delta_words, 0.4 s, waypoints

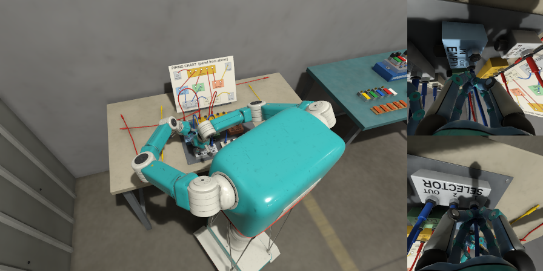R -21 1002 707, -19 95 23, -94 -25 25, 3, tips 0 -6 120, 6 0 120, 0 10 122, -11 0 122. L -57 996 817, 52 74 43, -84 34 43, 0, tips 0 -2 120, 7 0 123, 0 -14 121, -10 0 120. Base. Camera 1075, 1 79 62, 100 -1 0

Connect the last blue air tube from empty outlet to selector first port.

R right 1 down 1 near 1 tipaway 0 close 3t500522482i469500470m500464467r536500468 L down 8 tipaway 0t500478480i463500464m500534472r530500474 B500500500
